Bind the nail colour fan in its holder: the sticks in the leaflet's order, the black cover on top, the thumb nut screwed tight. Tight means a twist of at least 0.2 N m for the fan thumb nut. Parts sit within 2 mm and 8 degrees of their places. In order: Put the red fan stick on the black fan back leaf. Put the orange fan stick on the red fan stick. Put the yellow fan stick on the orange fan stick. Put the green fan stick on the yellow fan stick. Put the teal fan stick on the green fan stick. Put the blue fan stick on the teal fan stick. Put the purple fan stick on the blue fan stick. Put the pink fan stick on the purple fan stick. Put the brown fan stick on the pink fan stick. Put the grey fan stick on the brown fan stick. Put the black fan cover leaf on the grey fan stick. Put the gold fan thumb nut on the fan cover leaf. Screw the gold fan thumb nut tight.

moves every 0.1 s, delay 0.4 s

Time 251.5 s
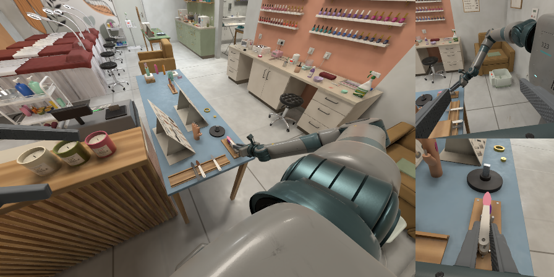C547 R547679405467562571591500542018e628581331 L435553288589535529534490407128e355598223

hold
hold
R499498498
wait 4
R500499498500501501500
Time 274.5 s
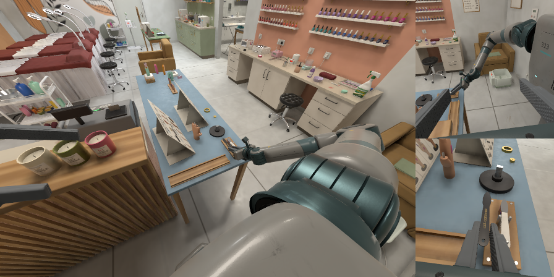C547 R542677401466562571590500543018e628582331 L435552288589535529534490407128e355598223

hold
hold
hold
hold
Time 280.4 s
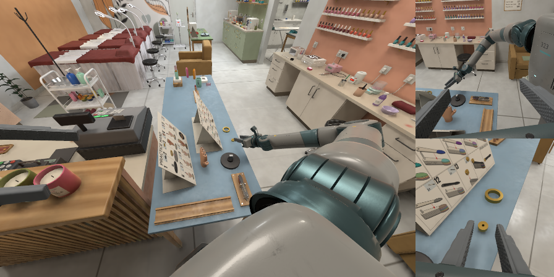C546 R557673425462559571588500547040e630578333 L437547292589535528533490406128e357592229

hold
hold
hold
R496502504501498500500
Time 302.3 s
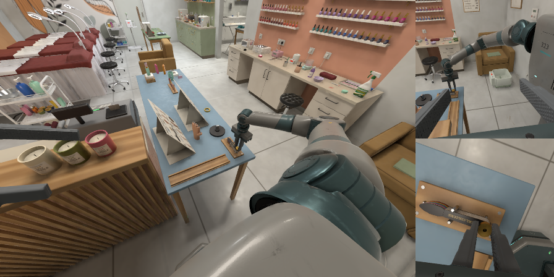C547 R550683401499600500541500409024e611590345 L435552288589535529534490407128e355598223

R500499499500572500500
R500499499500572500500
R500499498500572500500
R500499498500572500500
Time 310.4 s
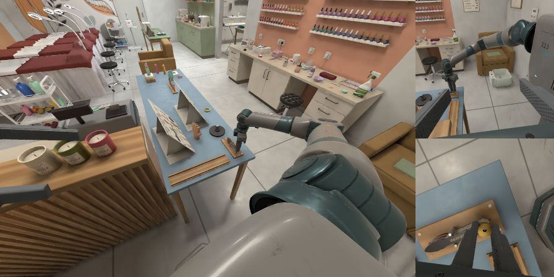C547 R550683401500600500471500404023e610592345 L435552288589535529534490407128e355598223

R500498499500570500500
R500498499500570500500
R500499499500570499500
R500499499500570499500
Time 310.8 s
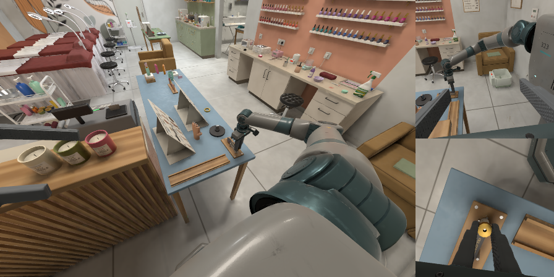C547 R550683401500600500412500453023e610595343 L435552288589535529534490407128e355598223

R501499498500570499500
R501499498500570500500
R500499498500570500500e495513496
R500499498500570500500
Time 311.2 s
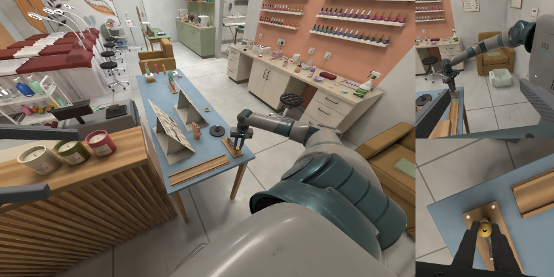C547 R550683401500600500404500528023e609599342 L435552288589535529534490407128e355598223

R500499499500570499500
R500499499500569500500
R500499499500569500500
R500499498500564500500
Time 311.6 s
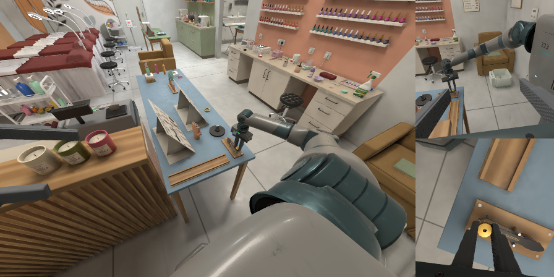C547 R550683401500600500452500588023e609602340 L435552288589535529534490407128e355598223

R500499498500556499500
R500499498500541499500
hold
R500499499500511500500
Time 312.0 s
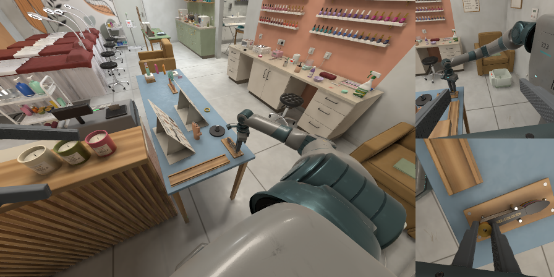C547 R550683401499600500526500597023e607608337 L435552288589535529534490407128e355598223

hold
hold
hold
R500498499500500500515
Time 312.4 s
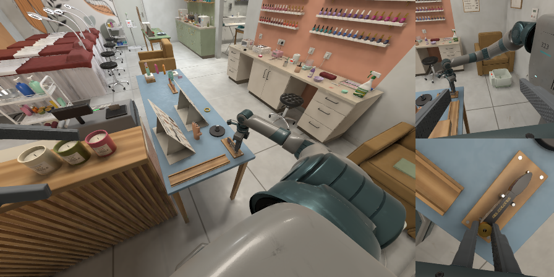C547 R550683401500600500558500581023e605612335 L435552288589535529534490407128e355598223

R500498499500500500510
hold
hold
R500499499500498500500
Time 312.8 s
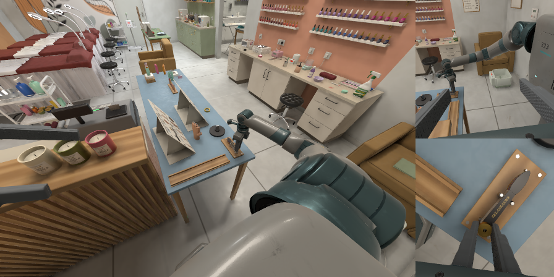C547 R550683401500600500559500581032e605612335 L435552288589535529534490407128e355598223

R500499499500488500500
R500499499500475500500
R500498499500458500500
R500498498500445500500
R500498498500436500500
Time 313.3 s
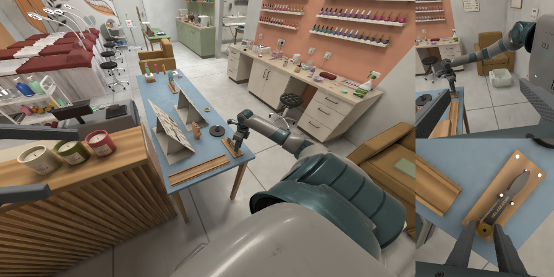C547 R550683401500600500558500581033e605612336 L435552288589535529534490407128e355598223

R500499498500432500500
R500499498500431500500
R500499499500431500500
R500499498500431500500
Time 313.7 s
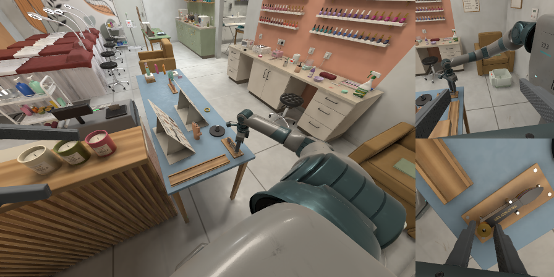C547 R550683401500600500515500599033e607607338 L435552288589535529534490407128e355598223

R501498499500430500500
R500498499500430500500
R500498499500430500500
R500499499500431500500
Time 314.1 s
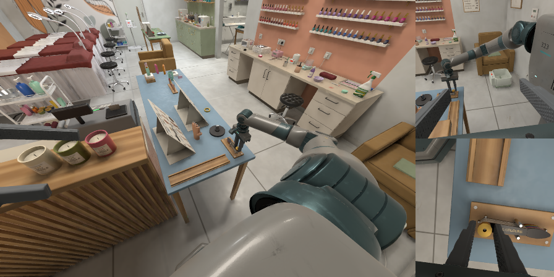C547 R550683401500600500442500581033e609602340 L435552288589535529534490407128e355598223

R500499498500431500500
R501499498500431500500
R500498499500430500500
R500498499500430500500
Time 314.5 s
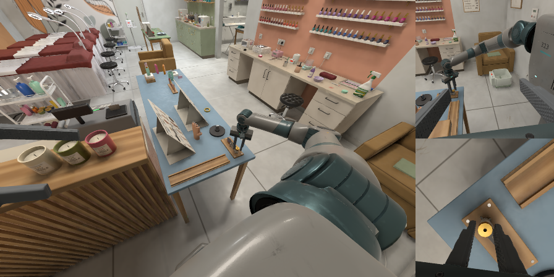C547 R550683401500600500401500517033e610597342 L435552288589535529534490407128e355598223

R500498499500430500500
R500498499500431500500
R500499498500431500500
R500499498500430500500
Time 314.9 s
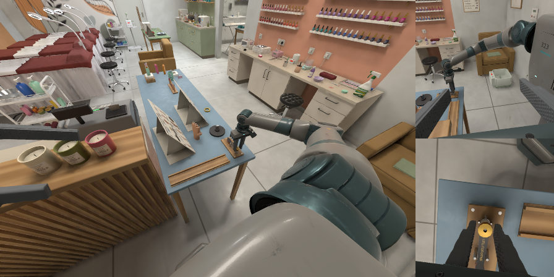C547 R550683401500600500418500443033e610594344 L435552288589535529534490407128e355598223

R500499499500430500500
R500498499500430500500
R500498499500431500500
R500498499500431500500
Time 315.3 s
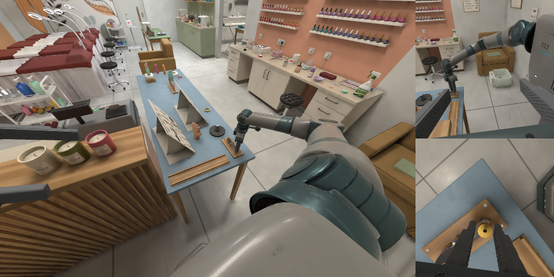C547 R550683401500600500482500402033e610591345 L435552288589535529534490407128e355598223

R500499498500430500500
R500499499500430500500
R499499499500432500500
R500499499500440500500
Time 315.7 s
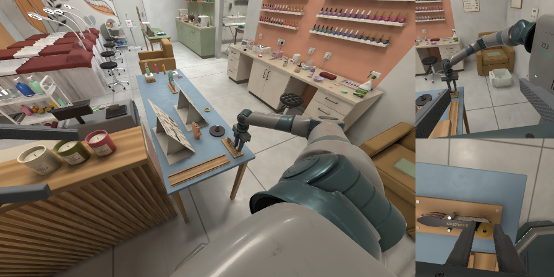C547 R550683401500600500556500417033e610589346 L435552288589535529534490407128e355598223

R500498499500452501500
R500498498500469501500
hold
R500498499500493500500
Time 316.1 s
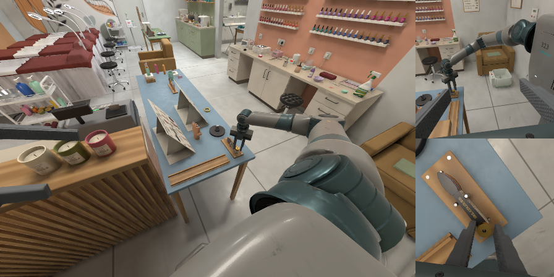C547 R550683401500600500598500480033e610588347 L435552288589535529534490407128e355598223

R500499499500498500485
R500499499
hold
hold
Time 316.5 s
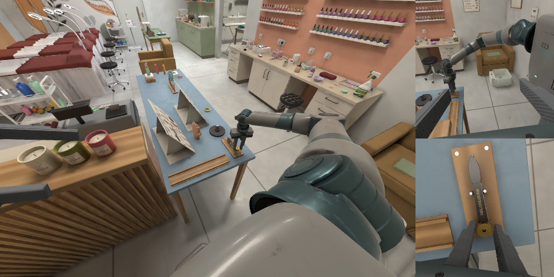C547 R550683401500600500599500514033e610587347 L435552288589535529534490407128e355598223

R500499499501502500500
R500499499501512500494
R500499499500525500500
R500499499500542500500
R500499499500555500500
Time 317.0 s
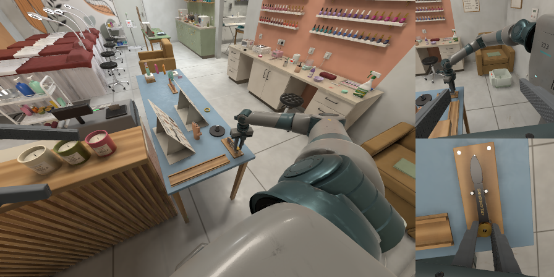C547 R550683401500600500599500515024e610587347 L435552288589535529534490407128e355598223

R500499499501563500500
R500499499501567500500
R500499499500569500500
R500499499500569500500
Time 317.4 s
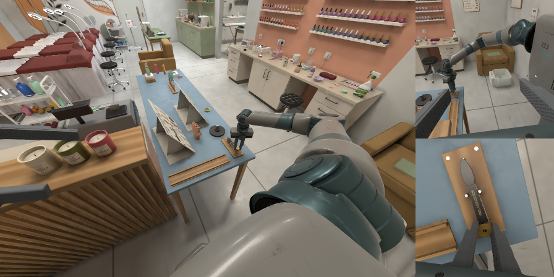C547 R550683401500600499599500485023e610588347 L435552288589535529534490407128e355598223

R500499499500569499500
R500499499500569499500e497506500
R500499499500570499500
R500499499500570500500
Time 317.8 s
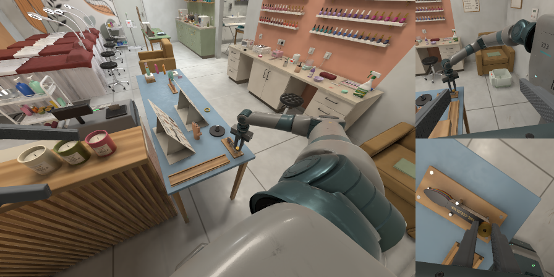C547 R550683401499600500562500422023e611590346 L435552288589535529534490407128e355598223

R500499499500570500500
R500499498501569500500
R500499498500569499500
R500499498500569499500
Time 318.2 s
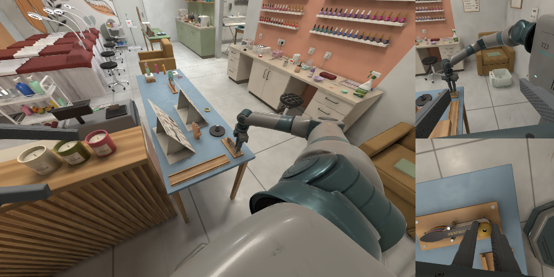C547 R550683401500600500490500401023e610591345 L435552288589535529534490407128e355598223

R500499499500570500500
R501499499500570500500
R501499499500570500500
R500499499500569500500
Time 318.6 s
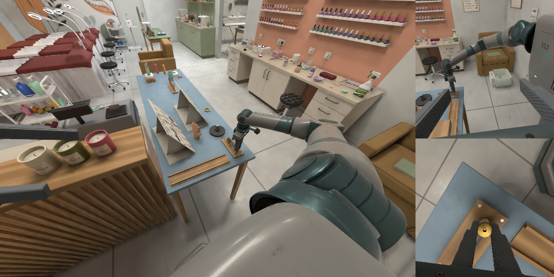C547 R550683401500600500423500436023e610594344 L435552288589535529534490407128e355597223

R500499498500569499500
R500499498500569499500
R500499498500570500500
R500499498500570500500
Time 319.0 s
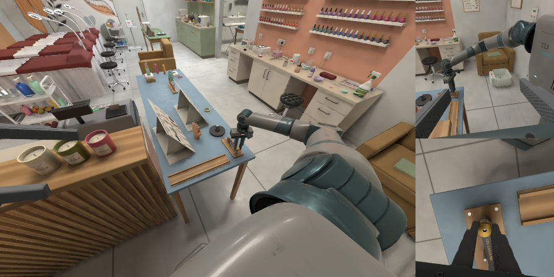C547 R550683401500600500400500509023e610597342 L435552288589535529534490407128e355598223

R501499499500570500500
R500499499500569500500
R500499499500569500500
R500499499500568500500e491518494
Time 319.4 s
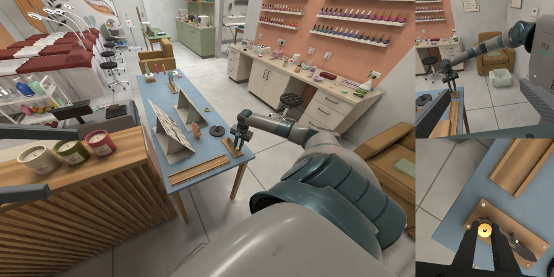C547 R550683401500600500435500576023e609602340 L435552288589535529534490407128e355598223

R500499499499560500500
R500499498500549499500
R500499498500531499500
R500499498500516499500
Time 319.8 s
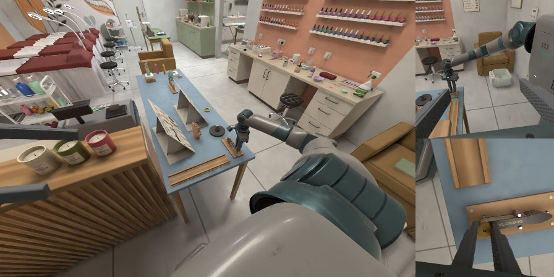C547 R550683401499600500507500600023e607607337 L435552288589535529534490407128e355597223

hold
hold
hold
hold
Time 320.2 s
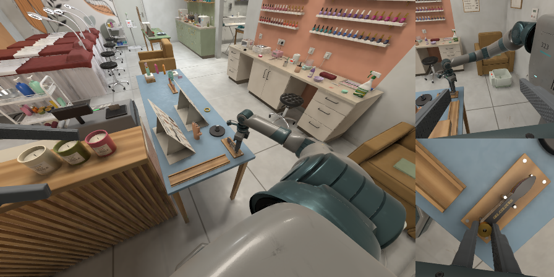C547 R550683401500600500555500584023e606611336 L435552288589535529534490407128e355598223

R500499499500500500514
R500499499500500500510
hold
hold
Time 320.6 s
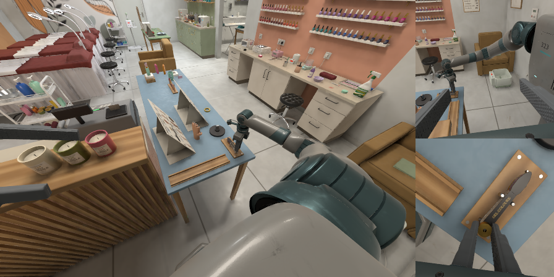C547 R550683401500600500557500582023e606611336 L435552288589535529534490407128e355598223

R500498499500494500500
R500498499500483500500
R500498499500467500500
R500498498500451500500
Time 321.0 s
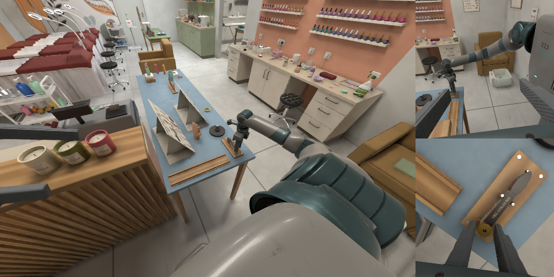C547 R550683401500600500557500582033e606611336 L435552288589535529534490407128e355598223

R500499498500440500500
R501499499500434500500
R500499498500432500500
R500498499500431500500
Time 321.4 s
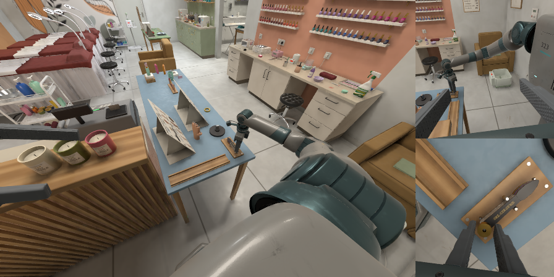C547 R550683401500600500530500595033e607609337 L435552288589535529534490407128e355598223

R500498498499430500500
R501498499500430500500
R500498499500430500500
R500499499500431500500
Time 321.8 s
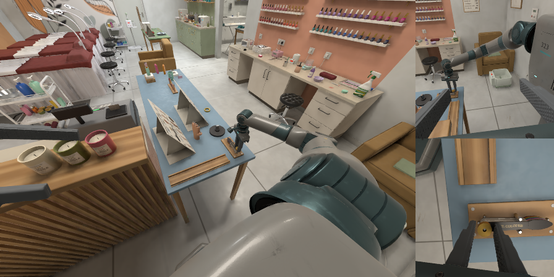C547 R550683401500600500457500590033e608603340 L435552288589535529534490407128e355598223

R500499499500431500500
R500499499499431500500
R500498498499430500500
R500498499500430500500
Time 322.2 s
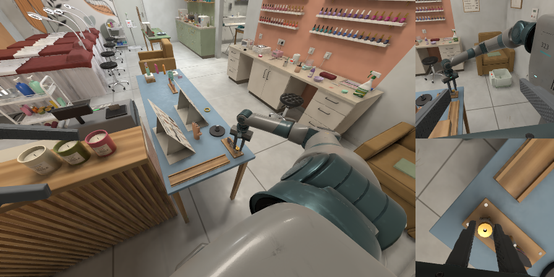C547 R550683401501600500406500534033e610598342 L435552288589535529534490407128e355598223

R500498498500430500500
R500499498500431500500
R500498499500431500500
R500499499500431500500
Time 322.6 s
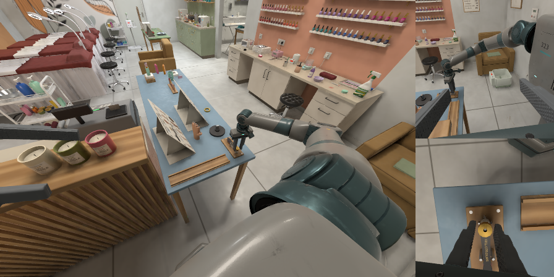C547 R550683401500600500409500458033e610595344 L435552288589535529534490407128e355598223

R500498499500431501500
R500499498500430500500
R500499499500430500500
R500498499500430500500
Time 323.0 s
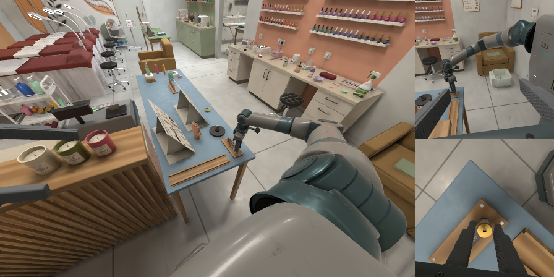C547 R550683401500600500464500407033e610592345 L435552288589535529534490407128e355598223

R500498499500436500500
R500498499500445500500
R500499499500460501500
R500499499500477501500
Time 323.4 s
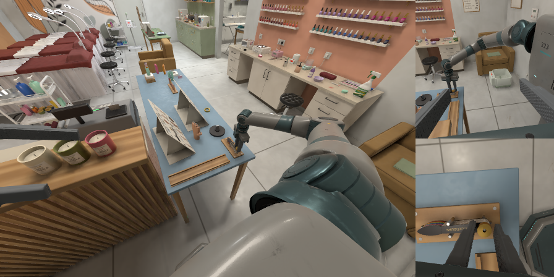C547 R550683401500600500541500409033e610590346 L435552288589535529534490407128e355598223

R500499498
hold
R500499498500499500483
hold
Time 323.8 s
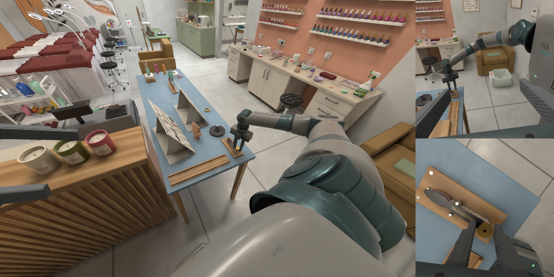C547 R550683401500600500580500440033e610589346 L435552288589535529534490407128e355598223

hold
hold
R500499499500507500500
R500499499501518500500
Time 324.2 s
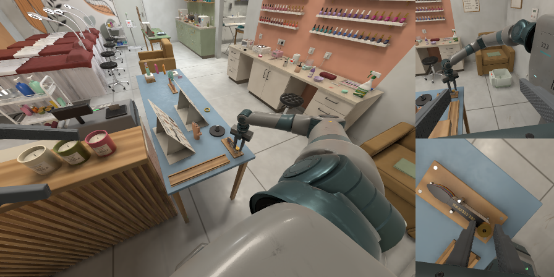C547 R550683401499600500582500442023e610588346 L435552288589535529534490407128e355598223

R500499499501535499490
R500499499500551499500
R500499499500562500500
R500499499500568500500
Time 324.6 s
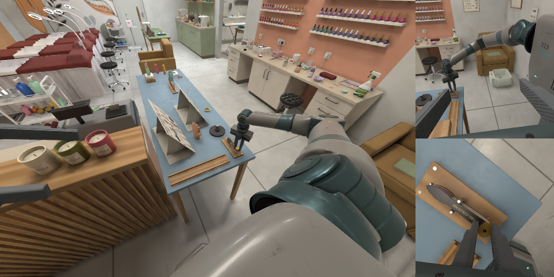C547 R550683401499600500578500437023e610589346 L435552288589535529534490407128e355598223

R500499499500571500500
R500499499500572500500
R500499499500572500500
R500499499500572499500e497507499
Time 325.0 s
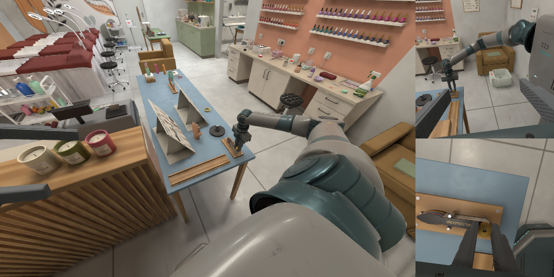C547 R550683401500600500526500404023e610590346 L435552288589535529534490407128e355598223

R500499499500572499500
R500499499500573499500
R500499499500573500500
R500499498500573500500
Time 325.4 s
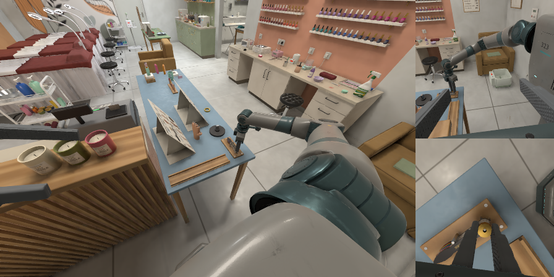C547 R550683401500600500449500414023e610593344 L435552288589535529534490407128e355598223

R500499498500572500500
R500499498500572500500
R500499498500572500500
R500499499500572500500
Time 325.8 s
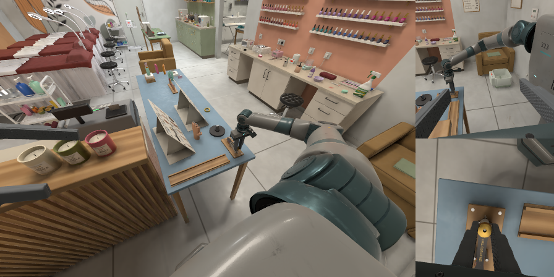C547 R550683401500600500402500478023e610595343 L435552288589535529534490407128e355598223

R500499499499572500500
R500499499499573500500
R501499499500567499500
R501499499500558499500
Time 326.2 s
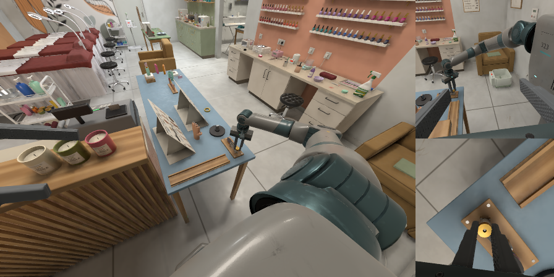C547 R550683401500600500417500555023e610599341 L435552288589535529534490407128e355598223

R501499498500542499500
R501499498500525500500
hold
hold
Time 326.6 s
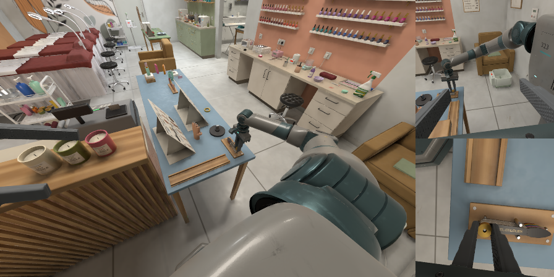C547 R550683401500600500477500597023e608604339 L435552288589535529534490407128e355598223

R501499499500502499500
hold
hold
R501499499500511500500
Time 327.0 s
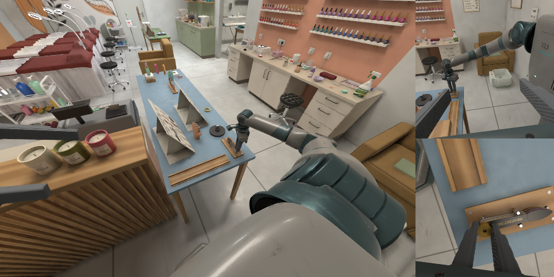C547 R550683401499600500497500600023e608605338 L435552288589535529534490407128e355598223

R501499499500521500500
R501499499500529500500
R501499499500530499500
R501499498500523499500
hold
